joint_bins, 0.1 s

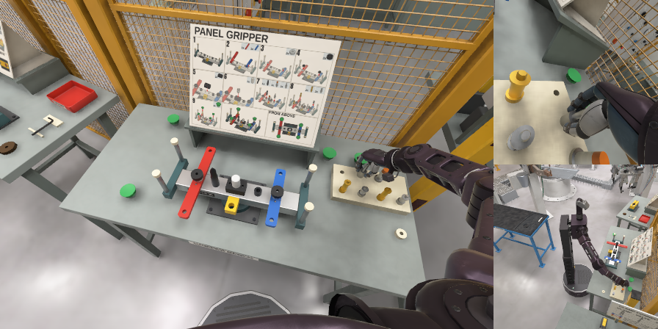R joints 49 61 -86 49 141 -28 -68, 488 -460 45, 0 0 -100, 95 30 0, 18, tips 12 21 105, 21 50 106, 5 53 105, -9 34 55, -18 33 50. Torso joints 808. Base. Head -8 55. Camera 122 -14 691, 57 -8 -82, -14 -99 0

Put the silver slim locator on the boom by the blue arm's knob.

128 128 128 128 128 128 128 49 128 128 128 128 128 128 128 127 128 128 128 128 128 128 128 128 128 128 128 128 128
